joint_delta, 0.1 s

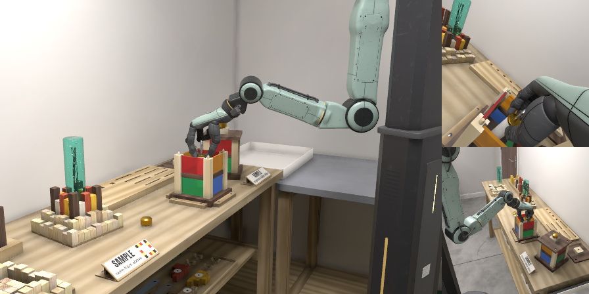R joints -49 -6 115 -15 -66 20, 420 340 122, 12 7 -99, 86 49 14, 20, tips 19 33 149, 31 72 150, 8 73 149, -14 51 68. Torso joints 834. Base. Camera -707 1273 467, 73 -65 -21, -67 -74 1

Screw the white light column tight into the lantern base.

R489502498474491536485t503521494i498488496m499491496r500500499
